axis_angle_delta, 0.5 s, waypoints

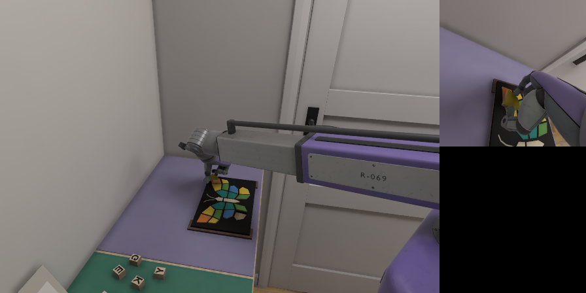R 765 31 42, 2 6 -100, 24 -97 -5, 8, tips 17 27 104, 17 68 105, 7 33 71, -8 28 64, -17 30 57. Base. Camera 93 599 650, 66 -59 -47, -65 -76 2

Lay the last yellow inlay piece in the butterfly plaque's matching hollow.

position: -9.1 2.2 0.2; rotation: 0.05 0.09 -0.99 38.6; gripper: 0.0; thumb: 0.0 0.6 -0.2; index: 0.1 -0.6 -0.3; middle: 0.0 0.0 0.1; ring: 0.0 0.0 -0.2; little: 0.1 0.0 0.1
base: 0.0 0.0 0.0
